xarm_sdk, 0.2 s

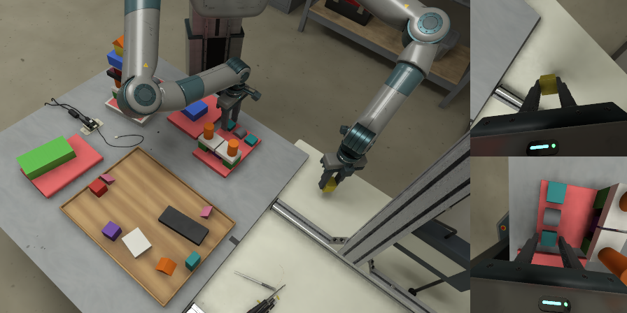R 301 -8 43, 0 0 -100, 64 -77 0, 53. L 632 273 66, 1 0 -100, 5 100 0, 38. Base. Camera 1087 -263 1015, -53 21 -82, 21 97 11
right.set_servo_cartesian([300.7, -7.6, 42.6, 179.9, -0.2, 40.0])
right.set_gripper_position(350)
left.set_servo_cartesian([631.6, 272.5, 66.3, 179.8, 0.3, 177.2])
left.set_gripper_position(250)
base.move(0.0, 0.0, 0.0)

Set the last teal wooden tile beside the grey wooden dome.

right.set_servo_cartesian([301.3, -7.8, 59.9, 179.9, -0.2, 40.0])
left.set_servo_cartesian([631.6, 272.5, 66.4, 179.7, 0.3, 177.2])
left.set_gripper_position(0)
base.move(0.1, 0.0, 0.0)
